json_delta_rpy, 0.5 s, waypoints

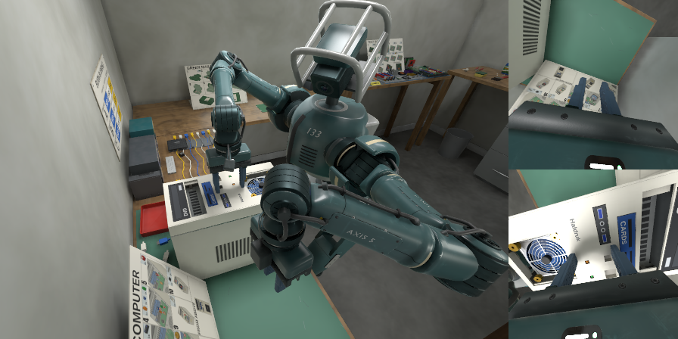R 390 75 288, 0 0 -100, 100 -2 0, 62. L 399 389 325, 0 0 -100, -14 99 0, 27. Base. Camera 534 601 759, -30 -74 -60, -93 37 2

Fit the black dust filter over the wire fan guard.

{"right": {"position": {"x": 0.7, "y": 0.3, "z": 7.2}, "rotation": {"roll": -0.1, "pitch": -0.1, "yaw": 0.1}, "grip": 0.57}, "left": {"position": {"x": 0.4, "y": 0.2, "z": 0.7}}, "base": {"forward": -0.1, "left": 0.0, "turn_left": 0.0}}
